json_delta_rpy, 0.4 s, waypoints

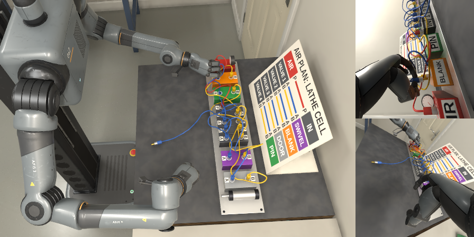R 438 -345 121, 0 1 -100, 57 82 1, 39, tips 17 8 115, 27 84 117, 6 44 75, -13 40 66. L 614 167 94, 87 30 -38, -43 85 -31, 1, tips 16 -33 108, 25 -55 111, 6 -46 63, -14 -43 56. Base. Camera 453 -737 1137, -2 54 -84, 100 -3 -5

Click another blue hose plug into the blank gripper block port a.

{"right": {"position": {"x": 0.0, "y": 0.3, "z": 0.0}, "grip": 0.42, "thumb": {"thumb_x": -0.1, "thumb_y": -0.1, "thumb_z": 0.0}, "index": {"index_x": 0.0, "index_y": 0.4, "index_z": 0.1}, "middle": {"middle_x": 0.0, "middle_y": 0.1, "middle_z": 0.0}, "ring": {"ring_x": -0.2, "ring_y": 0.1, "ring_z": -0.3}}, "left": {"position": {"x": -1.0, "y": -2.8, "z": -7.0}, "grip": 0.00, "thumb": {"thumb_x": 3.0, "thumb_y": -13.2, "thumb_z": -6.1}, "index": {"index_x": -1.0, "index_y": 12.8, "index_z": -8.3}, "middle": {"middle_x": 0.0, "middle_y": 0.0, "middle_z": 0.1}, "ring": {"ring_x": 0.0, "ring_y": 0.0, "ring_z": 0.1}}}
